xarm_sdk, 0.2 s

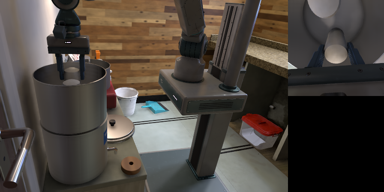R 584 250 1018, 0 0 -100, 100 -5 0, 49. Camera 518 877 1252, -24 -87 -44, -97 23 7
arm.set_servo_cartesian([583.9, 249.9, 1018.2, -179.9, 0.0, 87.4])
arm.set_gripper_position(380)

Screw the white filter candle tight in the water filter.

arm.set_servo_cartesian([584.0, 248.9, 1018.1, -180.7, -0.6, 59.4])
arm.set_gripper_position(303)
